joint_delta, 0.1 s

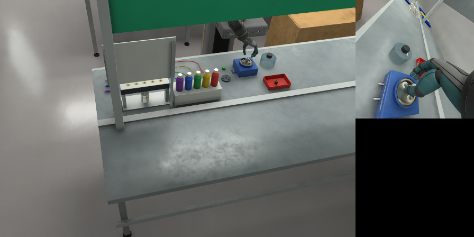R joints 75 39 64 115 3 39 -85, 439 -34 103, 0 0 -100, 46 89 0, 28, tips 13 19 105, 20 59 106, 5 60 105. Torso joints 487. Base. Camera 1865 -761 1249, -66 16 -74, 19 98 3

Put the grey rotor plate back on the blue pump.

R500500500498500502500502t500500500i500502500m500501500 B500500500
